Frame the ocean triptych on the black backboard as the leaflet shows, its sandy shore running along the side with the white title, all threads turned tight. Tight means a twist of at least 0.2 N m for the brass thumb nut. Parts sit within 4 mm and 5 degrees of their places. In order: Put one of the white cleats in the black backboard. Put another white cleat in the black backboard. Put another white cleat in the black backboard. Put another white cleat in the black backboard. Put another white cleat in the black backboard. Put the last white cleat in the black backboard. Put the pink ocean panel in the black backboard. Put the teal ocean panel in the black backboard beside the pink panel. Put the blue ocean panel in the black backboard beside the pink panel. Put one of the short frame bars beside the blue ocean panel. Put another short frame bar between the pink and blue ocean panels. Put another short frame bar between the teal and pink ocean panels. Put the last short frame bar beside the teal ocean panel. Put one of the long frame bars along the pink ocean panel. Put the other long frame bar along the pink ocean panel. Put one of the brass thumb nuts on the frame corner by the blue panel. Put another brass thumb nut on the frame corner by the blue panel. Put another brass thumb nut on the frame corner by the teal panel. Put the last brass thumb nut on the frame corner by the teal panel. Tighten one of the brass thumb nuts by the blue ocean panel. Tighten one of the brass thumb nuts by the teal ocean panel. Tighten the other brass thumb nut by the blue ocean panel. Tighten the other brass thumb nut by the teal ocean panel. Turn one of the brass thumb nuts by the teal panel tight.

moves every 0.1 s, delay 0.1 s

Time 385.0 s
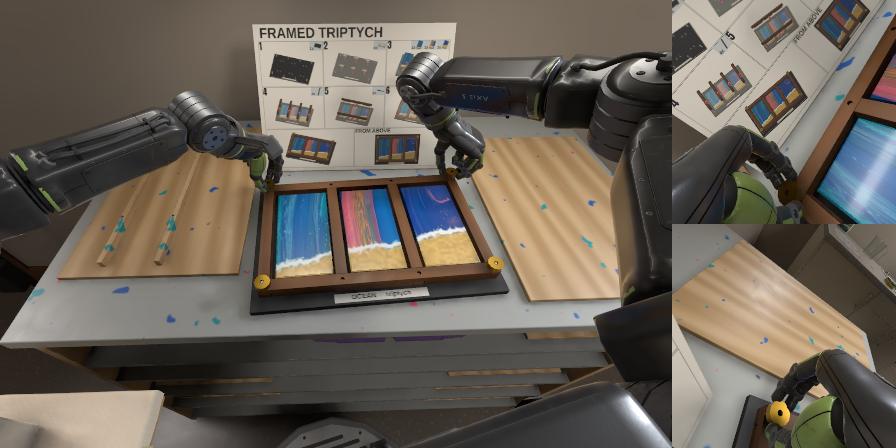C550 R562612381499600500598500480019t516531624i524565625m506564625r490543556l478542551e578545326 L464613372499600500456500410018t515471624i523438625m506438625r490459557l478459551e406557291 E484550

R499498497500536500500e473509509 L501498499500537499500t500486496m500504498r499498499
R499498497500533500500t501511497i499494499m500495498 L502499499500534499500
R499498498500520500500e481503504 L502498498500521499500
R499498498
L501498498500501500500t499485496m500502499
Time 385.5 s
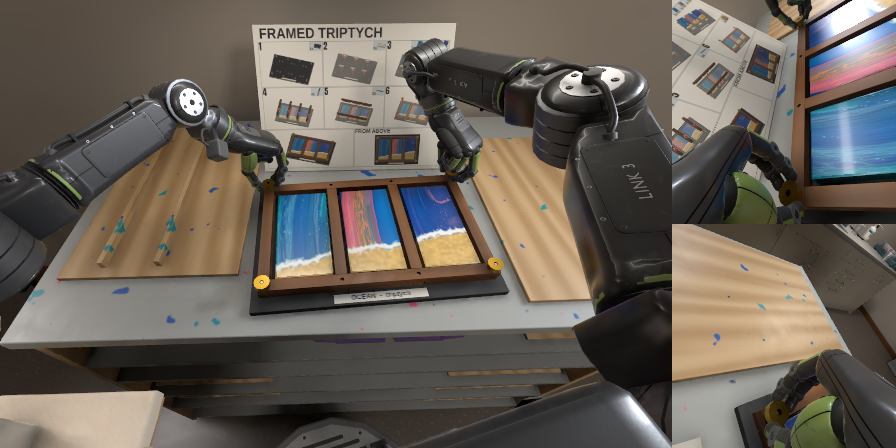C550 R561612381500600500570500429018t517531624i524565625m506563624r490543556l478542551e567549329 L464613372501600500414500449018t516472624i523438625m506440625r490457556l478458551e411563293 E484550

hold
R500498498500498500500t500508498i499495499m500497499 L501499498500499500500t499490498i500503499
R501498499500495500500t500502500i500499500m500499500 L500499498500496501500t500497500i500501500m500501500
R501499501500489500500t500499500i500502500m500501500 L498499497500490501500t500501500i500499500m500499500
R501499501501477500500t500497500i500503500m500503500 L498499497500478500500t500503500i500496500m500497500e487492495
